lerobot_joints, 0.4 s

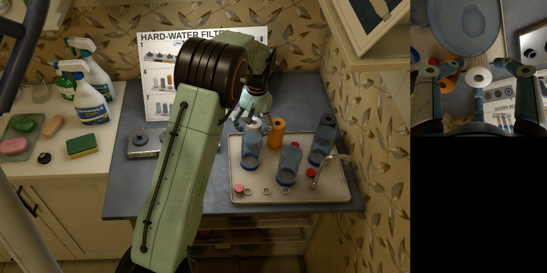R joints 2 34 88 0 51 -65, 543 -22 95, 0 -1 -100, 45 89 -1, 62, tips 0 -39 147, 34 20 146, -34 20 146. Torso joints 280. Base. Camera -166 -179 910, 58 27 -77, 37 -93 -4
{"j1.pos": 2.1, "j2.pos": 33.5, "j3.pos": 87.7, "j4.pos": -0.1, "j5.pos": 51.3, "j6.pos": -65.2, "grip.pos": 44, "thumb_x.pos": 0.0, "thumb_y.pos": -38.9, "thumb_z.pos": 146.7, "index_x.pos": 33.9, "index_y.pos": 19.5, "index_z.pos": 146.3, "middle_x.pos": -33.9, "middle_y.pos": 19.5, "middle_z.pos": 146.3, "t1.pos": 280.2, "forward.pos": 0.0, "left.pos": 0.0, "turn_left.pos": 0.0}

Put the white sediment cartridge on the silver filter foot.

{"j1.pos": 2.1, "j2.pos": 33.5, "j3.pos": 87.7, "j4.pos": -0.1, "j5.pos": 51.3, "j6.pos": -65.2, "grip.pos": 37, "thumb_x.pos": 0.0, "thumb_y.pos": -33.0, "thumb_z.pos": 146.8, "index_x.pos": 29.9, "index_y.pos": 17.5, "index_z.pos": 146.3, "middle_x.pos": -29.9, "middle_y.pos": 17.5, "middle_z.pos": 146.3, "t1.pos": 280.2, "forward.pos": -0.1, "left.pos": 0.0, "turn_left.pos": 0.0}
